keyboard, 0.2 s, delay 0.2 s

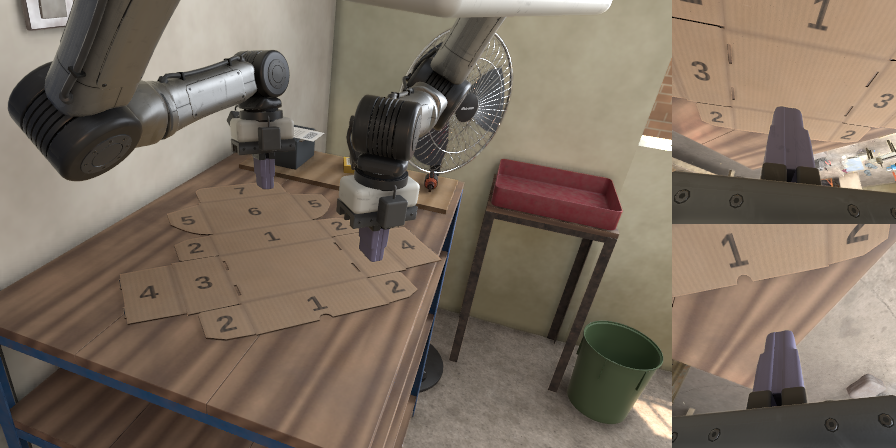R 78 356 602, 0 100 0, 91 0 42, 0. L -94 346 785, 9 98 -19, 91 0 42, 0. Base. Camera 1329, 4 47 88, 100 -8 0

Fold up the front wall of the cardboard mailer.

R> a1 f6 e5 L> d11 f16 s1 k3 l1
